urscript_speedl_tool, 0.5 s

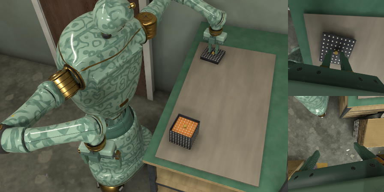R -207 931 531, 1 100 0, 98 -1 -21, 110. L 303 1072 1269, 1 100 1, 85 -1 -52, 26. Camera 1121, -5 74 67, 100 7 0

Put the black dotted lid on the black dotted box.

speedl(in_tool([0.000, 0.000, 0.000, 0.00, 0.00, 0.00]), a=5) # right
rq_move(0) # right
speedl(in_tool([0.000, 0.000, 0.017, 0.00, 0.00, 0.00]), a=5) # left
rq_move(195) # left
